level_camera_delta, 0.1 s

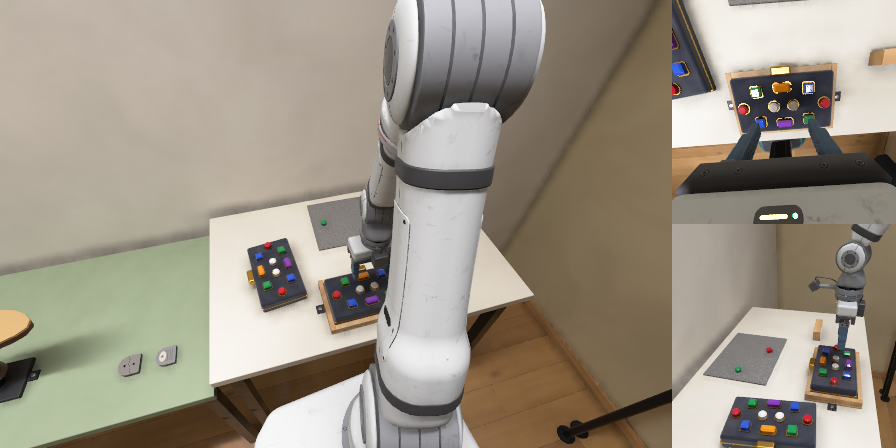R 85 637 440, 0 100 1, 96 -1 27, 68. Base. Camera 778, 0 73 68, 100 0 0

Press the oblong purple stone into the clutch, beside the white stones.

R495480520500500500540 B500500500
